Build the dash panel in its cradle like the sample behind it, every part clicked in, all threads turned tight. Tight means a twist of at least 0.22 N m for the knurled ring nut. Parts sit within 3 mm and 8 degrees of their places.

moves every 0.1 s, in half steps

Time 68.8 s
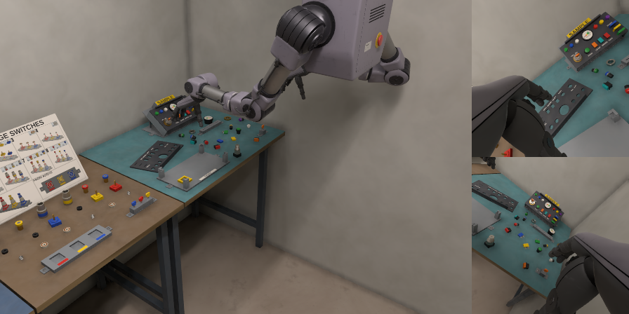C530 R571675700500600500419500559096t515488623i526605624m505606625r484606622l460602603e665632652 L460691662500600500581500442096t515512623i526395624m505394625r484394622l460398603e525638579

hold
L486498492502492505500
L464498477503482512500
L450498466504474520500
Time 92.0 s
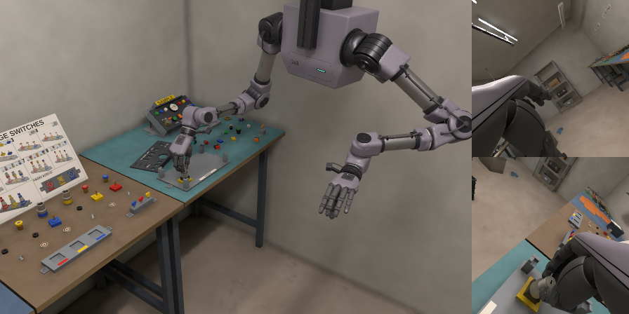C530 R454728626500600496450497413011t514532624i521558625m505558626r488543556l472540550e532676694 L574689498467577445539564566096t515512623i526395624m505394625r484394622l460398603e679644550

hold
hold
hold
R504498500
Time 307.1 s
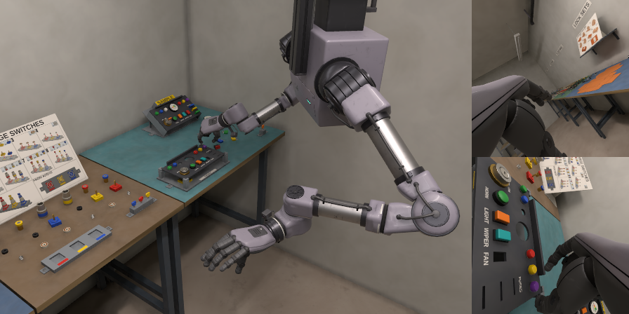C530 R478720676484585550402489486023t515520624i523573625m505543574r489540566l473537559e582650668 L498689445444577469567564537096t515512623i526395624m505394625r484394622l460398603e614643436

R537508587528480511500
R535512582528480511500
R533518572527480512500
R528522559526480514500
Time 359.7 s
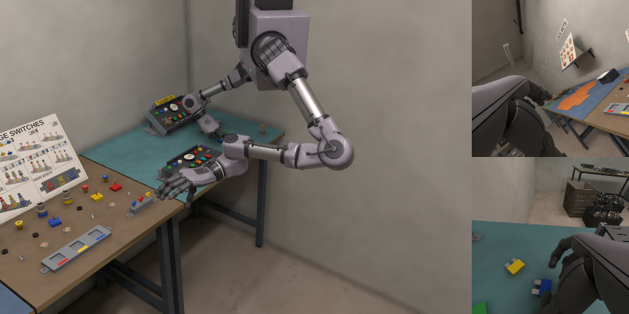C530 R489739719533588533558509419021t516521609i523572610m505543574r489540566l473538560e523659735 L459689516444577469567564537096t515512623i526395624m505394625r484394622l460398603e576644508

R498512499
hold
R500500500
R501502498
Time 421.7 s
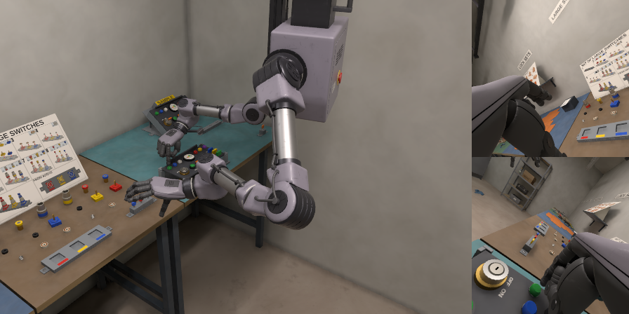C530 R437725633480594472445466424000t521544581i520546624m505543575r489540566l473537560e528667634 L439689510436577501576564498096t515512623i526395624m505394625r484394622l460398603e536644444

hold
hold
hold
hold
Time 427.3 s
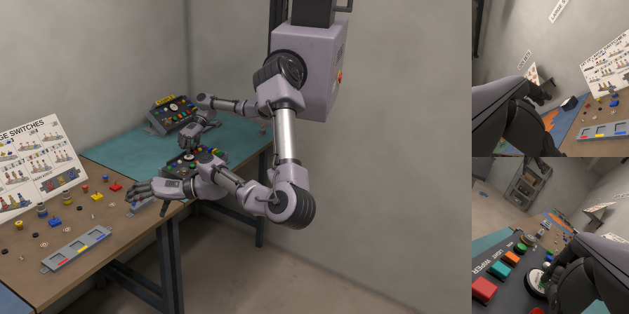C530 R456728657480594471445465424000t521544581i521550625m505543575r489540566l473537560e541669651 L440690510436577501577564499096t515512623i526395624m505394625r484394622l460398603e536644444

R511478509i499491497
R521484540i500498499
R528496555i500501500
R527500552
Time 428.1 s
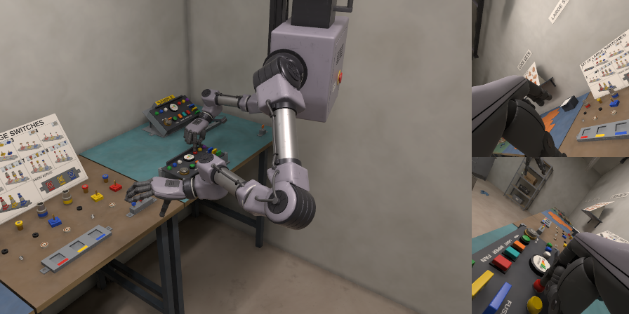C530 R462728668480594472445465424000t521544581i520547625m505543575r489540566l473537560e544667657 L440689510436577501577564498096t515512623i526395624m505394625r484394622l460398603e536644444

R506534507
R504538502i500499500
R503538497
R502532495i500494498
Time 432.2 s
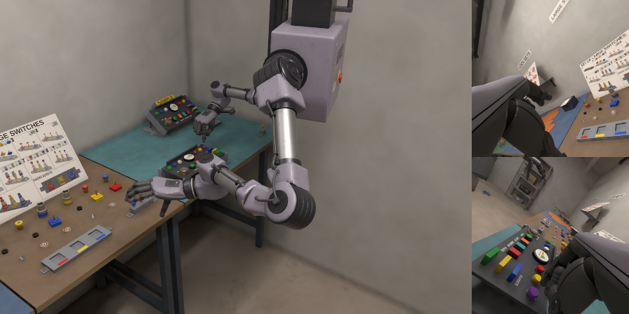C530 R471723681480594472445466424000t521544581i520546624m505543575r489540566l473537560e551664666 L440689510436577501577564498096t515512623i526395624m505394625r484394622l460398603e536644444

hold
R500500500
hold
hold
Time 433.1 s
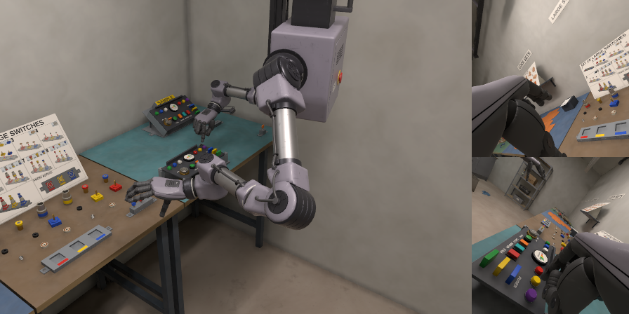C530 R471722680480594472445466424000t520541600i522563629m505545589r489540566l473537560e552664666 L440689510436577501577564498096t515512623i526395624m505394625r484394622l460398603e536644444

Rt495449533i504543499m500555543
Rt496455514i503535495m500555527
Rt498472500m500536507
Rm500516500
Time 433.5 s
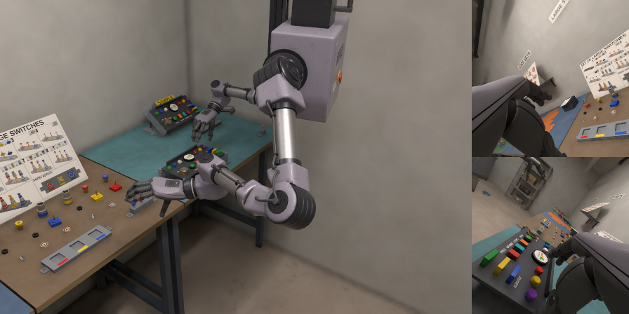C530 R471722680480594472445466424096t515490624i526604625m505602625r489540566l473537560e552664666 L440689510436577501577564498096t515512623i526395624m505394625r484394622l460398603e536644444

Rt500495499
hold
R504500502500504500500t500506501i500498501m500496500
R513502510503518497500t500510501i499494501m500491500
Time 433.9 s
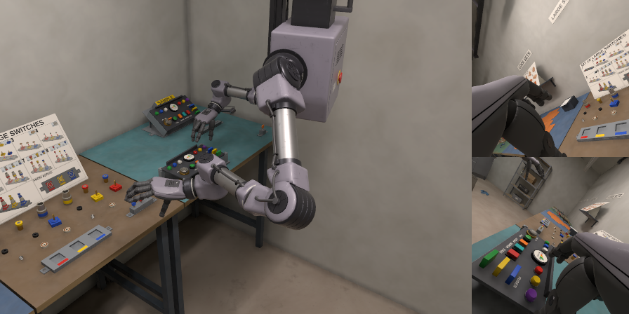C530 R471722681480594473443466425096t515491624i526604625m505604625r489540566l473537560e553664666 L440689510436577501577564498096t515512623i526395624m505394625r484394622l460398603e536644444

R525504518504532495500t500511501i499491501m500489500
R534504522504538495500t500510500i499490500m500489500
R537502526504538495500t500510500i499490500m500489500
R543504531504536495500t500511500i499490500m500489500
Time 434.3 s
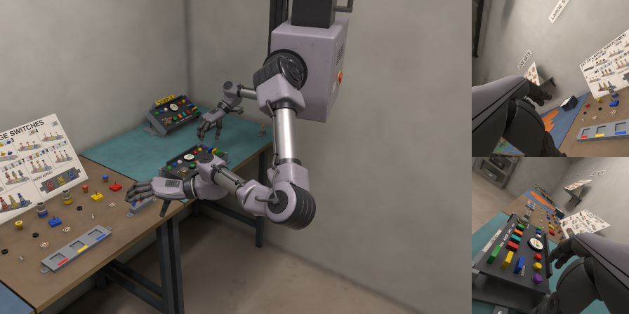C530 R479722686478596483423472442070t515505624i525591626m505589625r489540566l473537560e569666667 L440689510436577501577564498096t515512623i526395624m505394625r484394622l460398603e536644444

R551506537504536495500t500511500i499490500m500489500
R561506545504538495500t500511500i499490500m500489500
R565506550504538495500t500511500i499489500m500489500
R568506553502536495500t500510500i499489500m500489500
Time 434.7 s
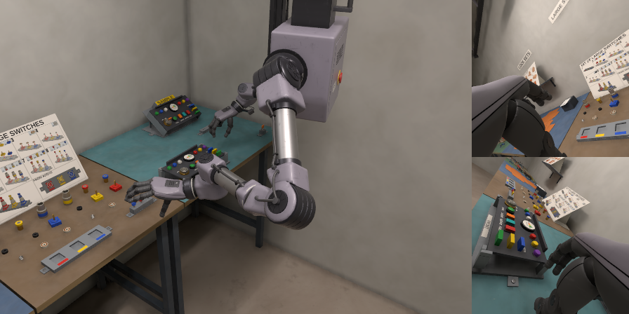C530 R492724697478597492409477466043t515518624i523577626m505575625r489540566l473537560e588662671 L440689510436577502577564498096t515512623i526395624m505394625r484394622l460398603e536644443

R568506553502536495500t500509500i499489500m500495500
R568506553502538495500t500502500i499495500m500495500
R571508552501538494500t500503500i500496500
R568508553502536492500t500503499i500497499m500497499l500501499
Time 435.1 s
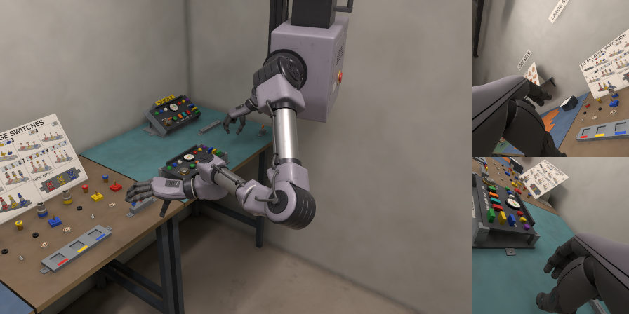C530 R507725709481598498402481492030t515524624i522569626m505569625r489540566l473537560e603652675 L440689510436577502577564498096t515512623i526395624m505394625r484394622l460398603e536644443

R567506555502536492500t500499500i500499500m500499500
R566508552501536494500t499500500
R565508550501536494500t500500501
R558506546499536493500t500501500l500500501
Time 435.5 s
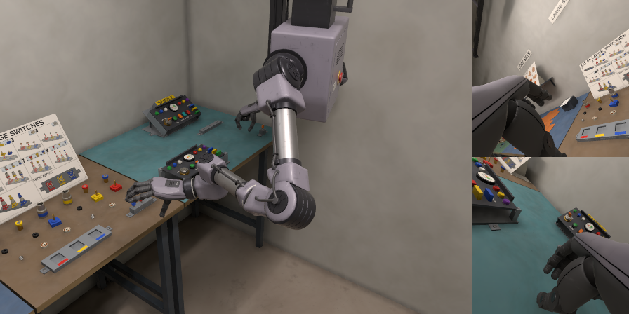C530 R521727720487599502403486519029t515525625i522569626m505568625r489540566l473538559e611644678 L440689510436577502577564498096t515512623i526395624m505394625r484394622l460398603e536644444

R550506540499538493500
R540506534499538493500
R534504527499538493500
R529504524499538493500
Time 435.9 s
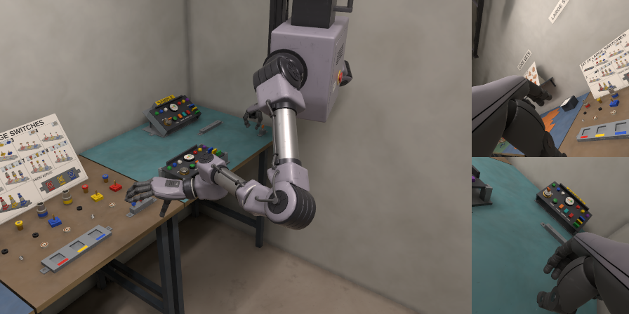C530 R530727727493600504411492545028t515525624i522569626m505568625r489540566l473538560e615643676 L440689510436577501577564498096t515512623i526395624m505394625r484394622l460398603e536644444

R522504519498532495500
R511502509499520497500
R503500503
hold
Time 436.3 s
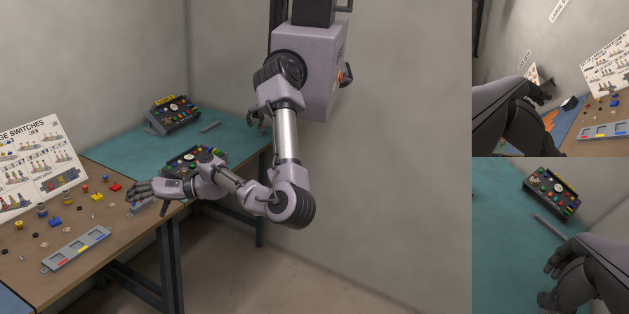C530 R532728729495600504417494555028t515525624i522569626m505568625r489540566l473538560e616644675 L440689510436577501577564498096t515512623i526395624m505394625r484394622l460398603e536644444

hold
B499498500
B497488499
B493473499
B490462498
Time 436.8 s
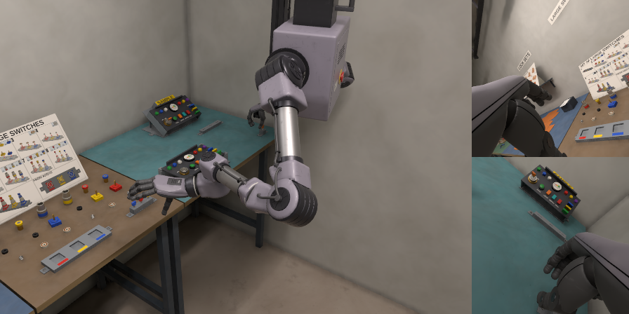C530 R535728733495600504417494555028t515525624i522569626m505568625r489540566l473538560e619644679 L442689514436577501577564498096t515512623i526395624m505394625r484394622l460398603e539644448

B489462498
B492472499
B497488500
hold
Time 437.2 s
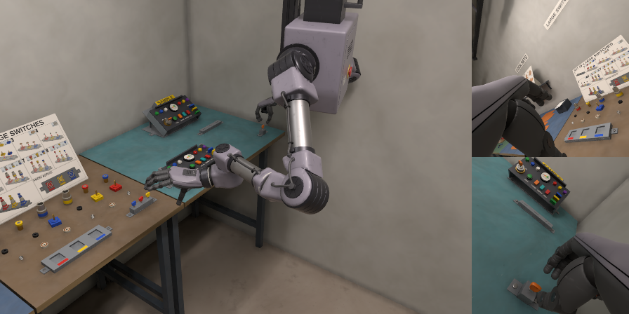C530 R545727745495600504417494556028t515525624i522569626m505568625r489540566l473538560e627644689 L451690526436577502577564498096t515512623i526395624m505394625r484394622l460398603e546644458

hold
hold
hold
hold
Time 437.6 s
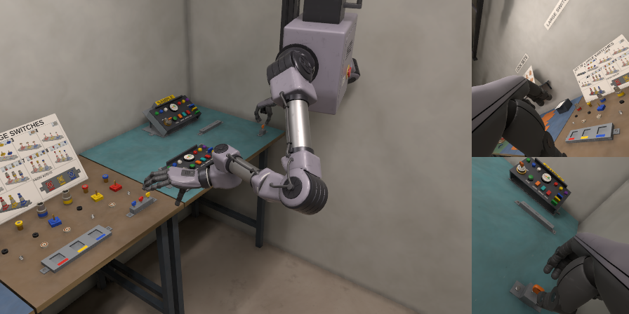C530 R543728743495600504417494556028t515525624i522569626m505568625r489540566l473538560e627644688 L450689524436577502577564498096t515512623i526395624m505394625r484394622l460398603e545644458

R500502500
R500512500500494500500
R499522497500490500500
R497526497
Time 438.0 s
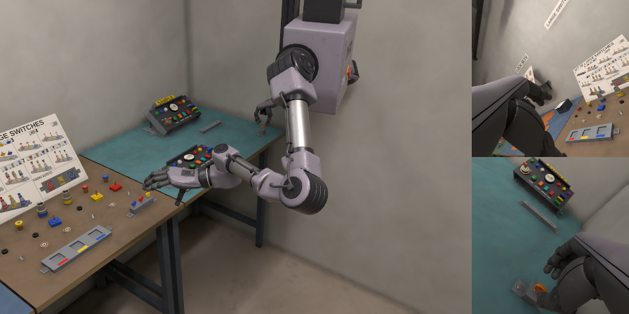C530 R543730743495600504415494553028t515525624i522569626m505568625r489540566l473538560e626646687 L450689524436577502577564498096t515512623i526395624m505394625r484394622l460398603e546644458

R499526497t500501500i500497500m500498500
R500522500t500505500i499494500m500495500
R500514500i499494500m500495500
R500506500t500504500i500495500m500495500
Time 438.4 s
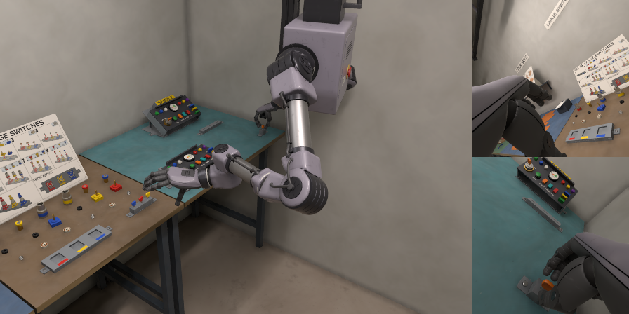C530 R543734743495600504415494552022t515528624i522565626m505565625r489540566l473538560e623650685 L450689524436577502577564498096t515512623i526395624m505394625r484394622l460398603e546644458

Rt500504500
Rt501507498i500495498m500496498r500500499l500500499
R500500500t500499500i500497500m500499500r500499500
Rt500501500i500495500m500496500r500499500
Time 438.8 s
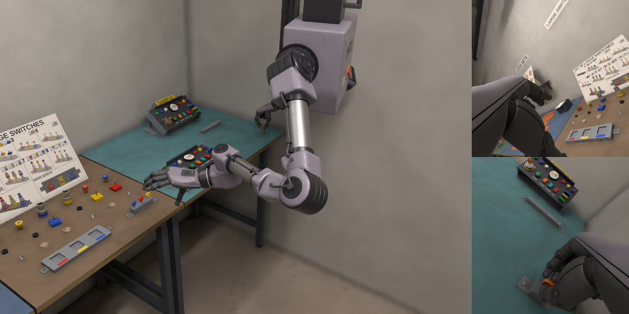C530 R543735743495600504415494552010t515534623i522559625m505560624r489540566l473538559e623650685 L450689524436577502577564498096t515512623i526395624m505394625r484394622l460398603e546644458

Rt500501501m500497501r500500501
Ri499494500m500496501r500501500l500500501
Rt500504500i499495500m500495500
Rt500504500i500495500m500495500
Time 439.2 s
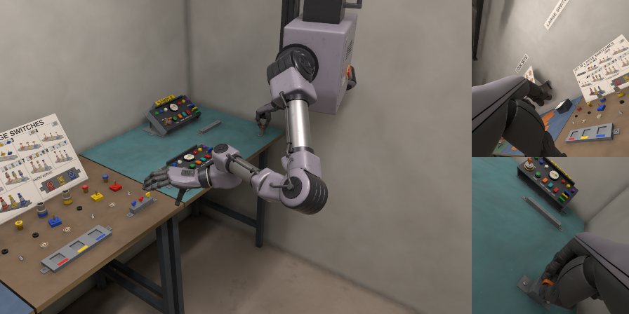C530 R543735743495600504415494552005t515535624i521554626m505556626r489540566l473538560e623650685 L450689524436577502577564498096t515512623i526395624m505394625r484394622l460398603e546644458

Rt500505500i500498499m500494499
Rt501512496i499493497m500495497r500500499l500500499
Rt503524489i499487494m500490493r500500497l500500497
Rt504534482i498481491m500486491
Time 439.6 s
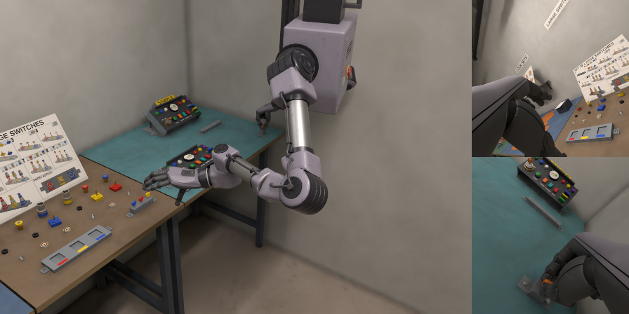C530 R543735743495600504415494552000t515537624i521553626m505553625r489540565l473538559e623650685 L450689524436577502577564498096t515512623i526395624m505394625r484394622l460398603e546644458

Rt504532484r500500497
Ri498480491m500486492r500500497l500500498
Rl500500498
Rr500500497l500500498
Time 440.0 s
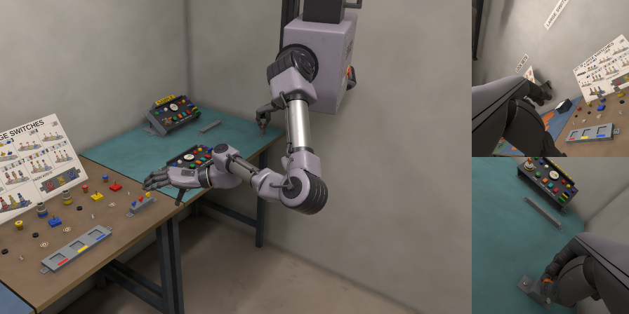C530 R543735743495600504415494552000t515538624i521553626m505553624r489540561l473538556e623650685 L450689524436577502577564498096t515512623i526395624m505394625r484394622l460398603e546644458

Rl500500498
R500496500r500501497l500501498
R500492500
R502486501i498480490r500501498l500501498
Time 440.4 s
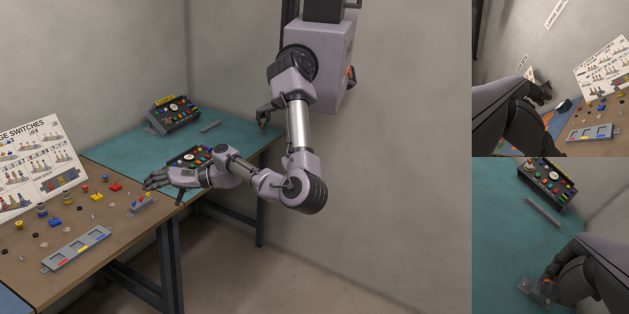C530 R543734743495600504415494552000t515538624i521553626m505552624r488541558l473539554e624650685 L450689524436577502577564498096t515512623i526395624m505394625r484394622l460398603e546644458

R502484501
R502478501r500501498l500501498
R500470500
R494466493500502500500
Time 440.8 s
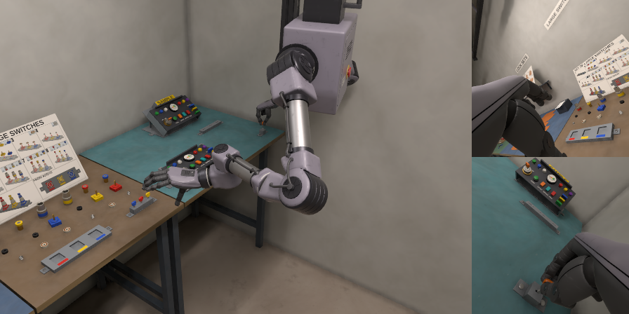C530 R543729743495600504415494552000t515538624i521552626m505552624r488542556l472540551e626645688 L450689524436577502577564498096t515512623i526395624m505394625r484394622l460398603e545644458

R480468477499506497500
R469468462499510497500
R464466455501510498500
R467468456501508498500
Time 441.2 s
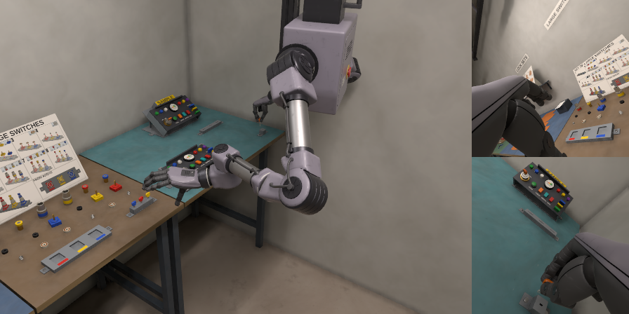C530 R539723737497600504418495556000t515538624i521552626m505552624r488542555l472540551e628643688 L450689524436577502577564498096t515512623i526395624m505394625r484394622l460398603e546644458

R469472462498510499500
R479480475498508499500
R490492489
hold
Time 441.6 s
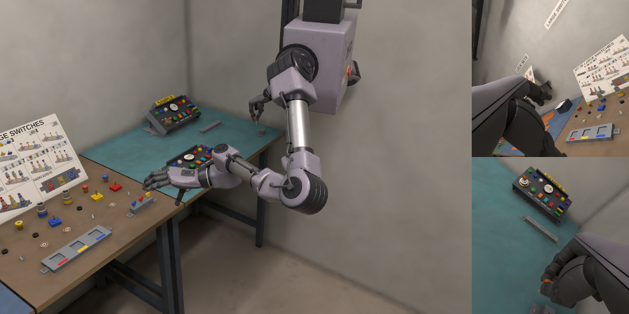C530 R533718730498600504421496561000t515538624i521552626m505552624r488542555l472540551e627646686 L450689524436577502577564498096t515512623i526395624m505394625r484394622l460398603e546644458

R500500500
hold
Rt505532484m500487493r500501500 B500501503
B499505513
B497510528
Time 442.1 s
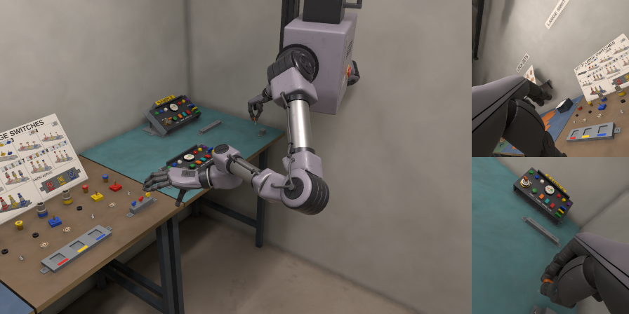C530 R532718730498600504421496561000t515538624i521552626m505552624r488543555l472540551e625646686 L450689523436577501577564499096t515512623i526395624m505394625r484394622l460398603e547644457

B495514543
B493518554
B492521564
B491523570
